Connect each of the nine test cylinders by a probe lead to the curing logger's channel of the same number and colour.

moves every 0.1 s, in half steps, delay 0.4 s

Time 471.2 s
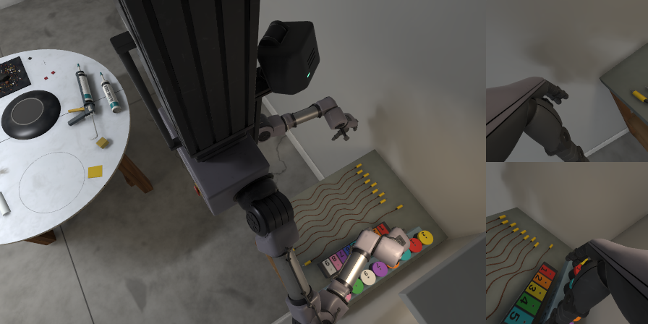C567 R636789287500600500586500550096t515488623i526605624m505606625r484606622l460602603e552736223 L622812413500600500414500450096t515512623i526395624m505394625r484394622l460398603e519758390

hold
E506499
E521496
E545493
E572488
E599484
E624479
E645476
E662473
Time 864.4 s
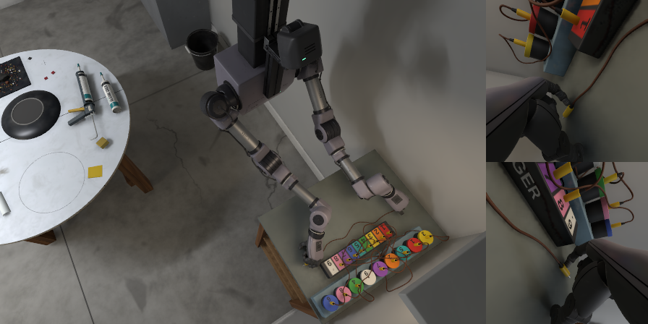C567 R569839275452584475537494407044t515506621i524587622m505543574r489540566l473538560e531799371 L680839336546584527442506581044t515495622i524414623m505457574r489460566l473462560e597796408

R498504503497500505500t500511497i499490497 L503504502503500492500t500489497i499510498
R499504504497500505500t500510499i499490499 L503506502502500494500t500490499i499510499
R501504503496500507500t500511500i499490500 L503504499502500494500t500489500i499508500
R503502502496500507500t501503499i500496499m500500499r500500499l500500499 L503502499503500495500
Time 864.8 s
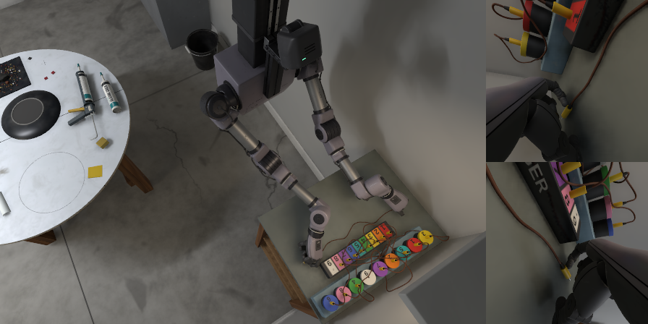C567 R568841276447581473537494408027t515517609i524575610m505543574r489540566l473538560e530800371 L681841337551581530442507581027t516483609i523425610m505457574r489460566l473462560e598796408

R503500499497500505500t501508497i499492496m500500497r500500497l500500497 L501500498503498495500t500498500i500501500
R501500498497502505500t502513494i499487493 L502500497503498492500t500501498i499506497m500500498r500500498l500500499
R502500497497502505500m500500497r500500497 L501500496503500492500t501494496i499513494m500500497r500500497l500500497
R502500497497500505500t499493503i500503504m500500503r500500503l500500502 L501500496502500494500t502488494i499517492m500500497
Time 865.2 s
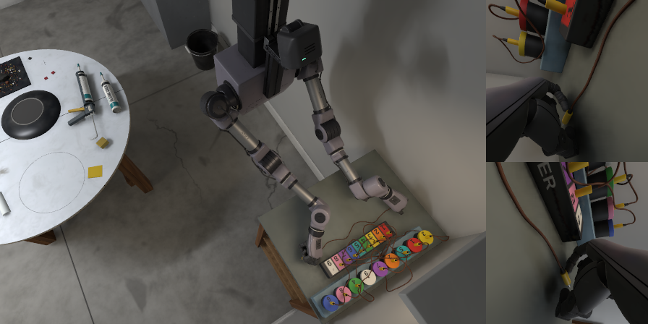C567 R568841276443577470538492408010t516529608i522564609m505543574r489540565l473538559e531800372 L682842337554578532442507581009t516470609i522435610m505457574r489460566l473462560e598796408

R502502497496500507500t500497502i500501503m500500502r500500503 L501500496502500494500t500501501i500497502m500500501r500500501l500500501
R501504498496500507500t501502499i500497500m500500499r500501500l500500499 L501502496502500494500i500496504
R502502497t500499501i500503502m500500501r500500501l500500501 L501504496503500495500t500503501i500495504m500500501r500500501l500500502
R502502497499500502500r500500501 L502504497502500497500t499500501i500496502m500500501r500500501l500500501
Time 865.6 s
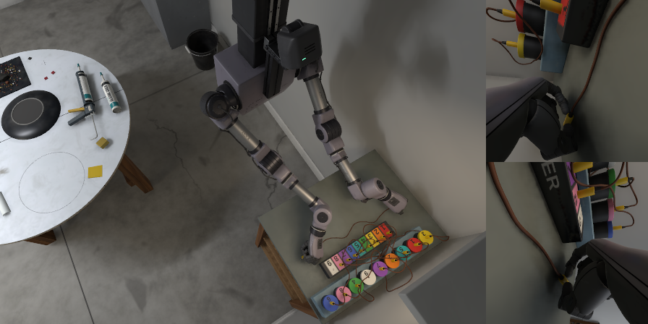C567 R568841276441574469537491408000t516535606i522557605m505543571r489540563l473538557e532798370 L682841336558574533442509581001t516467606i522445605m505457572r489460564l473462557e598794407

R502504497497500501500i500506502 L502502497499500497500
R502504497 L501504498
R501504498i500501500
L500504500
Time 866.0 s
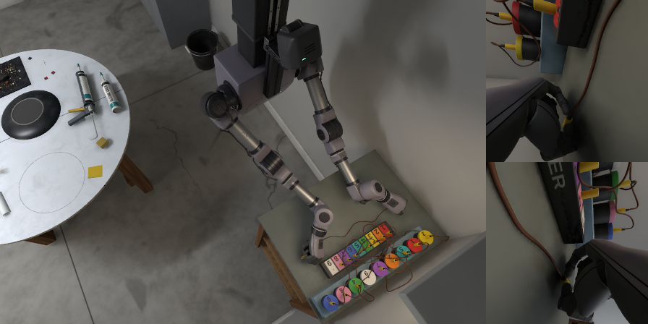C567 R569842275438572468538491408004t516532608i522560609m505543573r489540565l473538559e532796369 L682842335560572535442509581007t516470608i522440609m505457573r489460565l473462559e599792406

Li500498501
hold
Ri500502502 Li500497501
Rt500503500i500500501 Lt501498500i500500501
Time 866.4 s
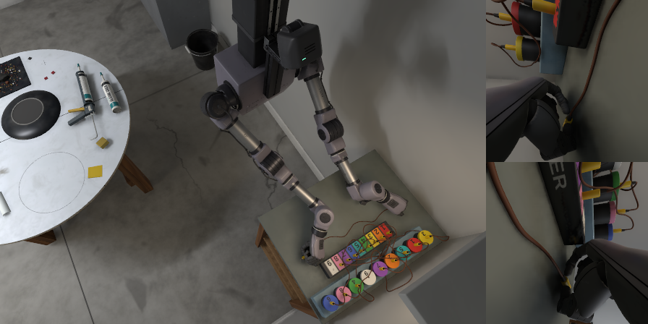C567 R569842275438571467538490408007t515530608i522561609m505543574r489540566l473538559e532796368 L683842335561571534442510581006t515469608i522439609m505457574r489460566l473462560e599792406

Rt500506500i500496501 Lt501495500i500504501
hold
Rt500504500i500496501 Lt500496500i500504500
Rt500498500i500499500 Lt500502500i500501500
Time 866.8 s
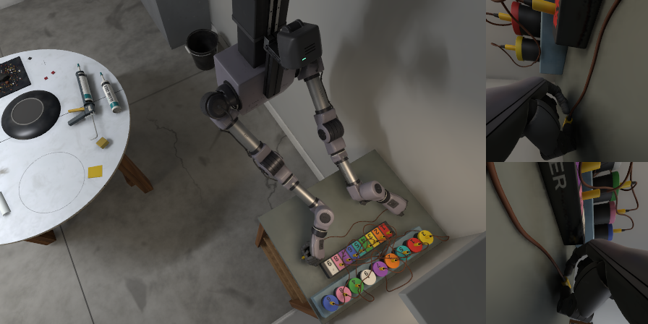C567 R569842275439571467538489408006t515531608i522561609m505543574r489540566l473538559e532796369 L683842335561571534442510581006t515469608i522439609m505457574r489460566l473462560e599792406

Rt501504497i500495497m500500499r500500499l500500499 Lt501496497i500505497m500500499r500500499l500500499
Rt502510494i499489493m500500497r500500497l500500497 Lt502489494i499511494m500500497r500500497l500500497
Rt503516491i499486491 Lt502484491i499514491
R499500502m500500497r500500497 L499500502t502485492i499513492m500500497r500500497
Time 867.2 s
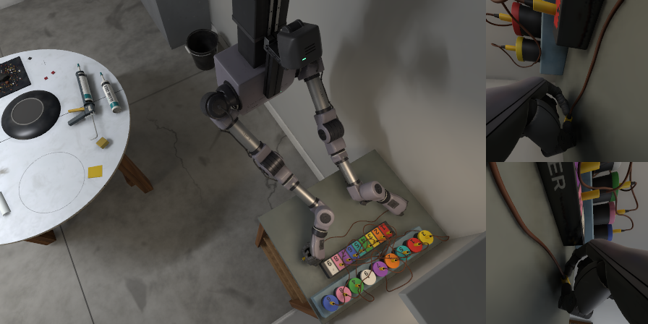C567 R569842274439572467538489408001t515534609i522558610m505543574r489540566l473538559e532796368 L683842335561571534442511581001t515466609i522442610m505457574r489460566l473462560e599791405

R501486503i499486492m500500497r500500497l500500498 L497488501t503485492i499514492m500500497r500500497l500500498
R505470503t502513494i499487493m500500497l500500498 L496472499499500502500t503487494i499513493m500500497l500500498
R511454505502502494500t502508496i500492496m500500497r500500497l500500498 L489452495496498507500t503492497i499508496m500500497r500500497l500500498
R514446507507504486500t502506497i500494497m500500497r500501497l500500498 L482440495491496513500t503494498i500506497m500500497r500499497l500500498
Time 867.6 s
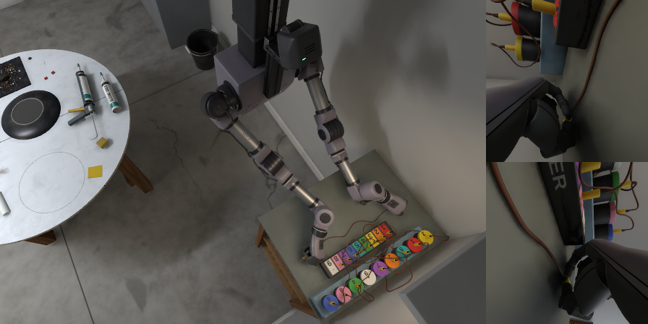C567 R569842275439572467538490408000t515535608i522557609m505543571r489540563l473538557e532796369 L683842335561572534442510581000t514464607i522443609m505457571r489460563l473462557e599791406

R513444509511506476500m500500497l500501498 L475434495484494520500t503493497i499507496m500500497l500499498
R512448511513508470500t502507497i499493496m500500497r500501497l500501498 L470440501480494525500m500500497r500499497l500499498
R508452513514508466500i500494496m500500497r500501498l500501498 L465444505478494529500t502491495i499508495m500500497r500499498l500499498
R507458512514508466500t502508496i499492495m500501498l500501498 L464450507479494531500t502489494i499510494m500499498l500499498
